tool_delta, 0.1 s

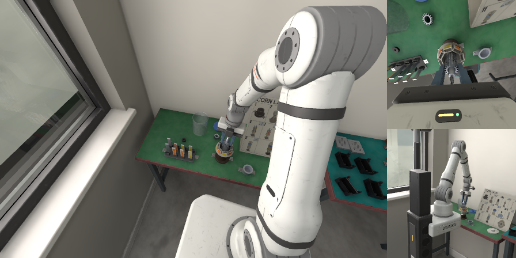R 158 638 410, -4 99 -12, 92 -1 -39, 32. Base. Camera 1547, 0 80 60, 100 0 0

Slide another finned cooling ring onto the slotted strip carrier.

R501500506500500500469 B500500500
